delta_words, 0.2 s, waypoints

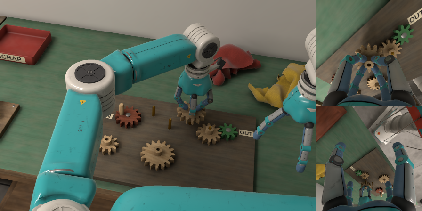R 293 599 520, 0 100 0, -100 0 7, 126, tips 0 -73 123, 72 0 123, 0 72 123, -72 0 123. L 120 759 757, 1 100 1, 100 -1 -9, 17, tips 0 15 122, 16 0 122, 0 -15 122, -15 0 121. Camera 843, 3 71 71, 100 -4 0

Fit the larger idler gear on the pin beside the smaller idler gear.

R right 0 L right 1 down 6 tipaway 0 close 15t500493497i489500495m500510496r510500495
